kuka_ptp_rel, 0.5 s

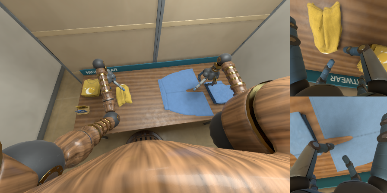R joints 88 53 -83 90 53 -96 -33, 547 -658 188, 0 0 -100, 87 50 0, 45, tips 0 -33 179, 146 0 157, 0 32 179, -146 0 158. L joints -21 23 27 92 -8 -112 -45, 682 226 158, 2 -4 -100, -79 61 -4, 49, tips 0 34 179, 146 0 158, 0 -35 179, -137 0 165. Torso joints 545. Base. Camera 99 -14 969, 44 -7 -89, -16 -99 0

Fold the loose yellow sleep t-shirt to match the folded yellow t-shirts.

R: PTP_REL {A1 -0.04, A2 0.01, A3 0.01, A4 -0.10, A5 0.01, A6 0.04, A7 -0.04}
R: GRIP(46.0)
L: PTP_REL {A1 4.35, A2 -4.49, A3 -1.62, A4 5.23, A5 5.68, A6 -2.35, A7 -20.29}
